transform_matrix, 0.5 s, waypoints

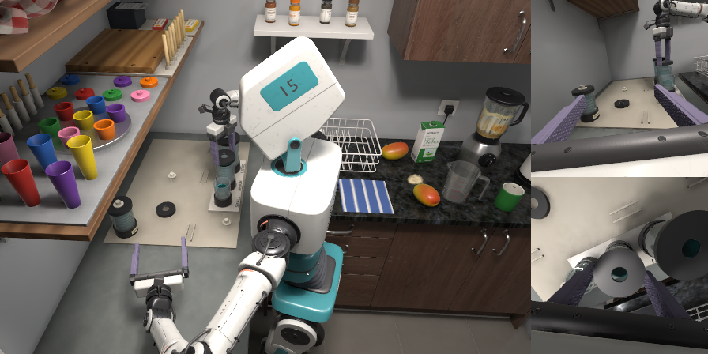R 413 -331 181, 0 0 -100, -30 -95 0, 91. L 422 172 188, 47 -88 0, -88 -47 0, 128. Base. Camera -104 815 1105, 22 -74 -64, -96 -29 1
right matrix: 0.954 -0.300 -0.003 0.413 -0.300 -0.954 -0.004 -0.331 -0.002 0.005 -1.000 0.181; gripper: 0.091
left matrix: -0.004 -0.883 0.469 0.422 -0.001 -0.469 -0.883 0.172 1.000 -0.004 0.001 0.188; gripper: 0.128
base: 0.000 0.000 0.000

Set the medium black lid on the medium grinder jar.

right matrix: 0.951 -0.309 -0.005 0.413 -0.309 -0.951 -0.004 -0.331 -0.004 0.005 -1.000 0.161; gripper: 0.086
